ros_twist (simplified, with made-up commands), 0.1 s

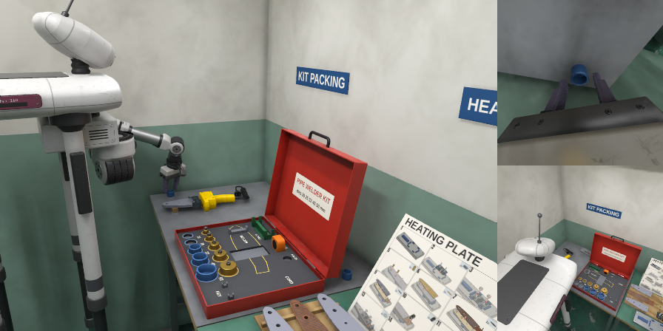R 541 346 36, -9 25 -96, -94 -34 0, 48. Base. Camera -6 -1250 676, 49 82 -30, 86 -51 1

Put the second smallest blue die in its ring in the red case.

twist: {linear: {x: 0.001, y: -0.001, z: -0.005}, angular: {x: 0.00, y: 0.00, z: 0.00}}
gripper: {position: 0.048}
cmd_vel: {linear: {x: 0.000, y: 0.000}, angular: {z: 0.00}}
